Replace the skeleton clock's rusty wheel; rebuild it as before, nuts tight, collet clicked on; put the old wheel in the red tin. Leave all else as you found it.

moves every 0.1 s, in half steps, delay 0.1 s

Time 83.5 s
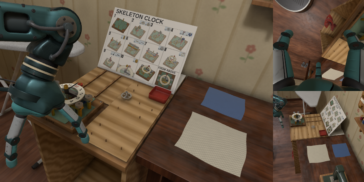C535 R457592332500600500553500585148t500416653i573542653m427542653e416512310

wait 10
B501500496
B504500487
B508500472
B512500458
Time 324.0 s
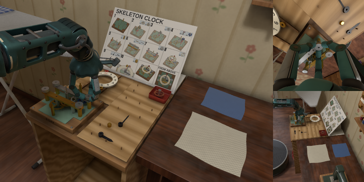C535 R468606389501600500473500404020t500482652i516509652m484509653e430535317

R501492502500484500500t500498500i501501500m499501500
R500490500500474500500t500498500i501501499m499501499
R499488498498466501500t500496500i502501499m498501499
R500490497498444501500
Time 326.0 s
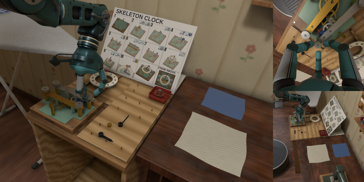C535 R468603390500600500517500599030t500477652i520512652m480512652e447519352

R498500501499382498500
R497500500500382500500
R499500498500382500500
R499500498500382500500
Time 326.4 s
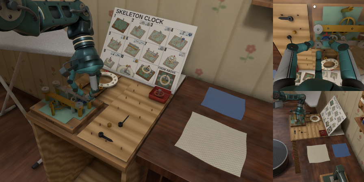C535 R468603390500600500430500571030t500477652i520512652m480512652e436527342

R500500500500382497500
R500502500502384499500
R499502498500382500500
R499500498500384500500
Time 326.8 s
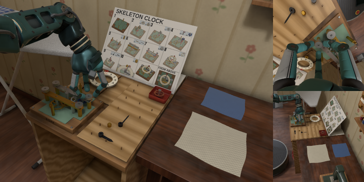C535 R468603390500600499400500507030t500477652i520512652m480512652e432531331

R499500498503388500500
R500502500503402500500
R501508502503430500500
R501514502503454500500
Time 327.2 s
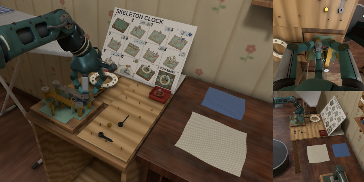C535 R468604390501600499425500434030t500477652i520512652m480512652e429534318

R500514500501470502500
R500510500500480500500
hold
R499502498
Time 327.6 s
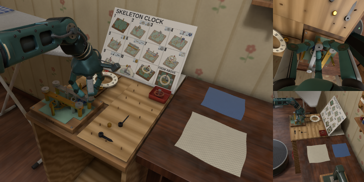C535 R468606390501600500436500423030t500477652i520512652m480512652e430534318

hold
hold
Rt500503500i497498500m504498500
Rt500504500
R500500500500502500500i496498500m504498500
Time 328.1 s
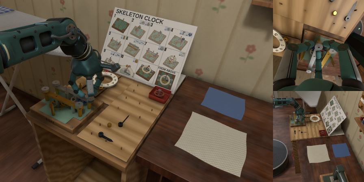C535 R468606390501600500436500423026t500479652i519511652m482511652e429535318

R500500500500504500500t500504500i496498500m504498500
R500500500500510500500t500504500i501500500m504498500
R500500500500520500500t500499500m504498500
R500502500500548500500t500502499i496497498m504498498
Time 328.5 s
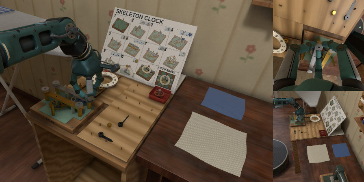C535 R468606390501600500432500426022t500482653i518510653m484509653e430534318

R500502500500576500500t500506497i490494496m508495495
R501500502500596500500t500509496i488493495m510495494
R501500502500606500500t500510496m510494494
R501498502502612499500i489494495m511493494
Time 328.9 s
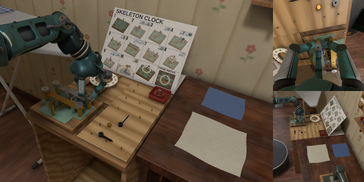C535 R468606389500600500404500473019t500481652i516509652m485508652e430534323

R501498502502614499500t500511495i489493494m512493493
R501498502500614500500
R501498502498614501500i489493494
R501498502498614501500i489493494
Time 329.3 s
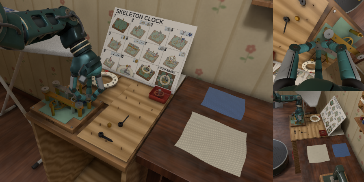C535 R468606390501600500414500550019t500482652i515509652m486508652e433530336

R500498500500614500500
R500498500501614502500i489493494m511492494
R500498500501614502500
R500498500501614502500t500510495i489493494m511492494
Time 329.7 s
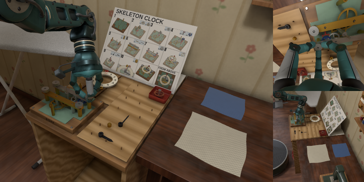C535 R468606390501600500477500597019t500482652i515509652m486508652e440522349

R500498500501614502500i489493494m511492493
R500498500501614502500i489493494m511492493
R498498501501612502500t500511495i490493494m511491493
R498498501501612502500i490493495m511491494
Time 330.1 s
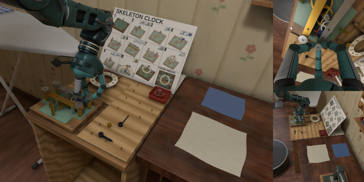C535 R468606390501600500562499578019t500482652i515509651m485508652e450518352

R498498501501612502500i490493495m511491494
R498498501501614502500i490493495m511491494
R498498501502614499500i490492494m511491493
R498498501502614499500i490492494m511491493
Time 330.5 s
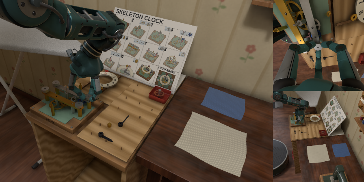C535 R468606389501600499600499509019t500482652i515509652m485509652e450524342

R498498501503612500500i490492494m511490493
R498498501503612500500i490492494m511490493
R498498501503614500500i490492494m511490493
R500498503502614499500i490492494m511490493
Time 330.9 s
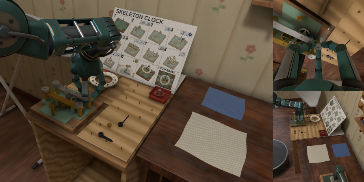C535 R468606389500600499576499435019t500482652i515509652m485508652e442531328

R500498503502614499500i490492494m510490493
R500498503502610499500i490492494m510490493
R500498503502604499500i490492494m510490493
R500498503500590497500i490492494m510490493
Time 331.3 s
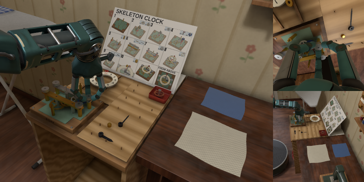C535 R468606389499600499508499400019t500482652i516509652m485508652e433534319

R499498503501568497500i490492494m510490493
R499498503501542497500i489492494m510490494
R502498503500520497500i489491494m509490494
Ri489491494m509490494
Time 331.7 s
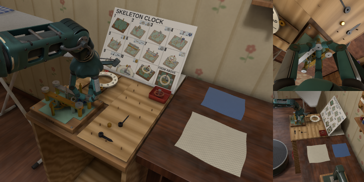C535 R468606389499600500474500403019t500482652i516509652m486508652e431534317

Ri489491494m510490494
Ri490491494m510490494
Rt500506498i494495497m506494497
R501496502t500501500i499499500m501499500
R501496502499494498500t500499500i501500500m499500500
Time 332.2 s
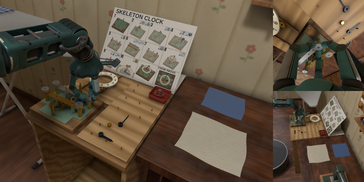C535 R468606389500600500473500404019t500482652i516509652m485509652e430535317

R501492502499486498500t500499500i501501500m499501500
R501490502499476498500t500498499i501501499m498501499
R500488500499468498500t500497500i501501499m498501499
R501490497498452501500
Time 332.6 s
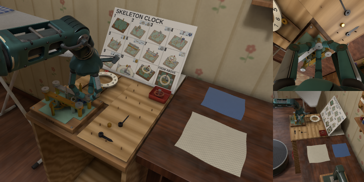C535 R468604390501600500484500401023t500480652i518510652m483510652e431534317

R502494499498424501500m497502500
R502498499500400500500t500498500i501501500
R501500502500386500500i501501501
R501500502500382500500
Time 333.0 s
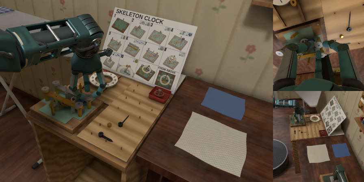C535 R468603389501600500549500413029t500477652i520511652m480511652e437533323

R501500502498382501500
R500500500498382501500
R502500499497382499500
R502500499497382499500
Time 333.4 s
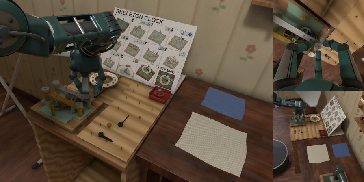C535 R468603390501600501595500468030t500477652i520512653m480511652e444529332

R500500500497382499500
R500500500497382500500
R500500500497382500500
R500498500497382500500
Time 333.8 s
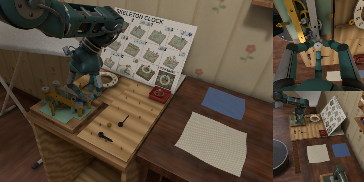C535 R468603390501600501587499549030t500477652i520512653m480512652e450522345

R498498501497384500500
R497500500497384500500
R500500500499382498500
R500500500499382498500
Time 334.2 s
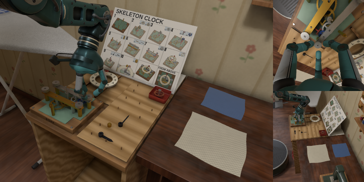C535 R468603390500600500523500597030t500477652i520512653m480512652e447519352

R498500501499382498500
R497500500500382500500
R499500498500382500500
R499500498499382498500
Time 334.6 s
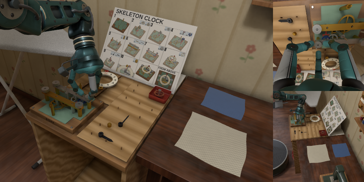C535 R468603390500600500443500582030t500477652i520512653m480512652e439524346

R499502498499384498500
R499502498500382500500
R499500498502382499500
R500500500502384499500
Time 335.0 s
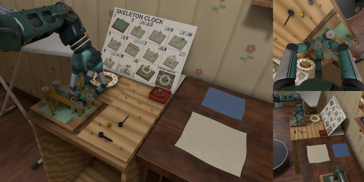C535 R468603390500600499401500512030t500477652i520512653m480512652e432531333

R500500500503388500500
R500502500501396502500
R500506500503420500500
R500512500503446500500
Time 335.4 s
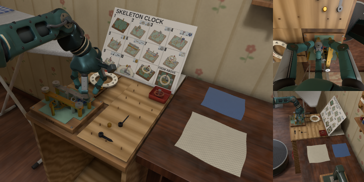C535 R468603390501600499423500436030t500477652i520512653m480512652e429534319

R500514500501466502500
R500512500500478500500
R500506500500488500500
hold
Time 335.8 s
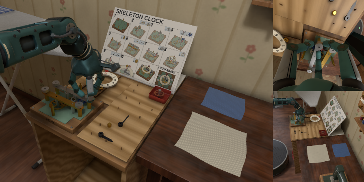C535 R468606390501600500436500423030t500477652i520512653m480512652e430534318

hold
hold
R500500500500502500500t500504501i495497500m503498501
hold
R500500500500502500500t500504500m504498500
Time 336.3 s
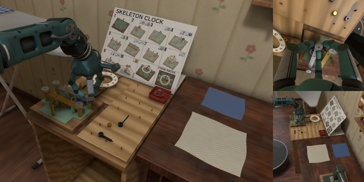C535 R468606390500600500436500423027t500478652i519511653m481511652e430534318

R500500500500504500500t500506500m505497500
R500500500500510500500t500506500i499500500m505497500
R500500500500520500500t500501500i498499499m501500500
R499502498500548500500t500504497i492495496m506497496
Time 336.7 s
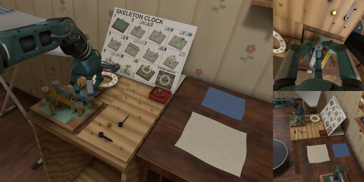C535 R468606390501600500432500426021t500482654i517510653m484509654e430534318

R499502498500576500500t500507496i487493494m510494494
R498500501500596500500t500509495i488493494
R498500501500608500500t500510495i487493493m511494494
R498500501500612500500t500511495i487492493m512493493
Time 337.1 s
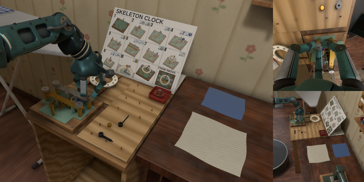C535 R468606389500600500404500473019t500482652i515509652m485509652e431533325

R498500501500614500500i486492493m513493493
R500498503500614500500
R500498503500614500500
R500498503498614501500
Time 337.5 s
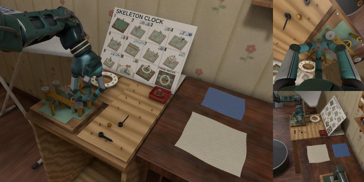C535 R468606389501600501414500550019t500482652i515509652m485509652e435528339

R500498503498614501500
R500498503498614501500
R500498503501614502500
R500498503501614502500
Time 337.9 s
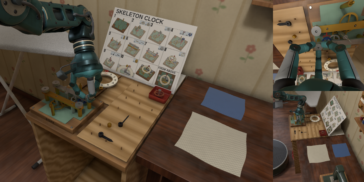C535 R468606389501600500476501597019t500482652i515509652m485509652e443521351

R499498503501614502500
R499498503501614502500
R499498503502614503500
R501498502502614503500
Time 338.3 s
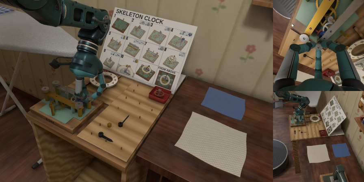C535 R468606389502600499545500589019t500482652i515509652m485509652e449517354

R501498502503614500500
R501498502502614499500
R501498502503614500500
R501500502503614500500
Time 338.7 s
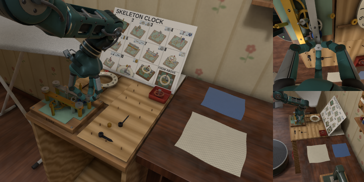C535 R468606389501600500596499529019t500482652i515509652m485509652e450522345

R500498500501614502500
R500498500500614500500
R500500500502612499500i488492493m514491492
R500498500502612499500
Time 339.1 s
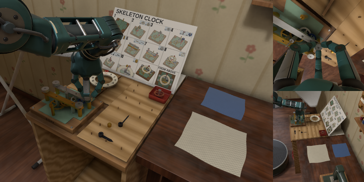C535 R468606390500600499582499442019t500482652i515508652m484509652e442531329

R499498498502612499500
R500500500502610499500
R498500501502604499500
R497498500502590499500
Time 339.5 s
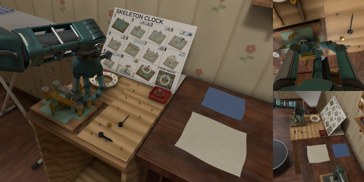C535 R468606390500600499526499403019t500482652i515509652m484509652e435534321

R497498500502568499500
R498498501502544499500
R498498501500520500500
R498498501500506500500
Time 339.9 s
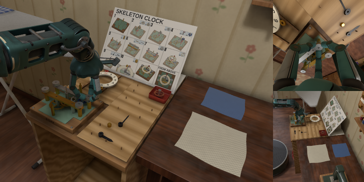C535 R468606390500600500476500403019t500483652i515509653m485509652e431535317

hold
hold
Rt500506497i492495496m508495496
R498498501500496500500t500501499i498499499m501499499
R498494501500488500500t500499500i501500500m499500500
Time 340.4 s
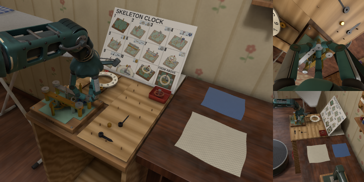C535 R468606390501600500473501404019t500482652i516509653m484509652e430535317

R500490500498480501500t500498500i501501500m499501500
R500486500497472500500t500498500i501501500m498501500
R499488498497460500500t500497500i502501500m498501500
R499494498498432501500t500496500i503502500m497502500
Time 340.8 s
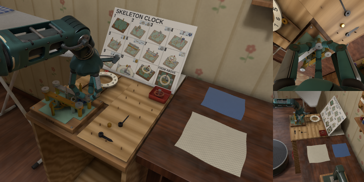C535 R468604390501600500488500401023t500480652i517510653m483510652e431534317

R502498499498406501500
R503500501500390500500m498501500
R501500502500382500500
R501500502499382503500
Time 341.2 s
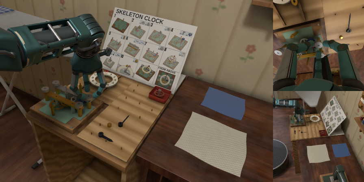C535 R468603389501600500543499410029t500477652i520511653m480511652e436533322

R500500500498382501500
R500500500498382501500
R500500500498382501500
R500498500497382499500
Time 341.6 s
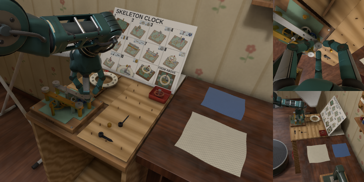C535 R468603390501600501596499472030t500477652i520512653m480512652e445528334

R500500500497382499500
R500500500497382500500
R500498500497382500500
R497498500497384500500
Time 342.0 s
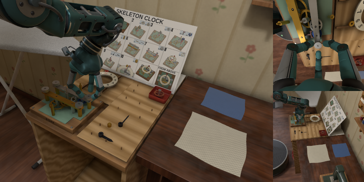C535 R468603390500600501579499561030t500477652i520512653m480512652e450520349

R497500500497382500500
R500500500499382498500
R500500500499382498500
R500500500499382498500
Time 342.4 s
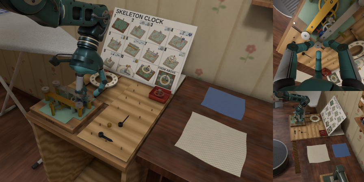C535 R468603390500600501518499598030t500477652i520512653m480512652e446520352

R497500500499382498500
R497500500499384498500
R499500498500384500500
R500500500500382500500
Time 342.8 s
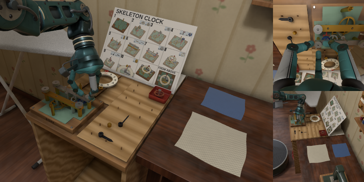C535 R468603390500600500432500573030t500477652i520512653m480512652e436527341

R499502498500382500500
R499502498502382499500
R499500498502384499500
R500500500502386499500
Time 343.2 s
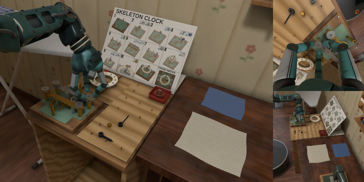C535 R468603390500600499400500508030t500477652i520512653m480512652e432532330

R500500500503392500500
R500504500503412500500
R501510502503438500500
R500514500501460502500
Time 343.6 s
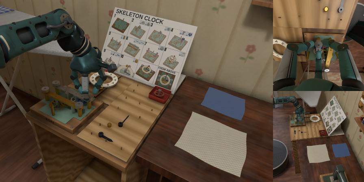C535 R468604390501600500424500434030t500477652i520512653m480512652e429534318

R500514500500474500500
R500510500500486500500
hold
hold
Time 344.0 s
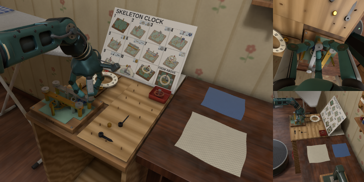C535 R468606390501600499436500423030t500477652i520512653m480512652e430534318

Ri498499499m501499500
R500500500500502500500t500504500i495497499m504498500
Ri495497500
R500500500500504500500t500504500m504497500
R500498500500510500500t500504500i501500500m504497500
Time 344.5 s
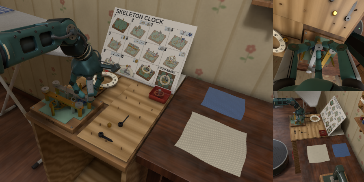C535 R468606390501600500436500423024t500479652i517510653m482510653e430534318

R500500500500520500500t500504500m500500499
R500500500500548500500t500502500m500500499
R500500500500578500500t500505498i490494496m509495496
R499500498500598500500t500510495i483490493m515491493
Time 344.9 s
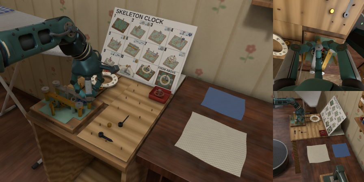C535 R468606390500600500424500435022t500482653i518510653m483510652e430534319

R499502498500608500500t500515492i478487488m520488489
R500500500500614500500t500516492
R500500500500616500500t500515492
R497500500500616500500
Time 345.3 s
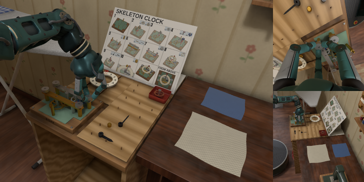C535 R468606390500600500401500514018t500483652i516509653m486508652e433531333

R497500500500614500500m518489489
R497500500498614501500
R498500501498616501500
R497500502500616500500
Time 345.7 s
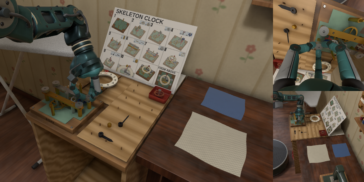C535 R469606390501600501434500576018t500483652i516509652m486508652e437526344

R497500502501614502500
R497498502501614502500
R497498502501616502500i480487488m518489489
R498500504501616502500t500512494i483489490m515490491
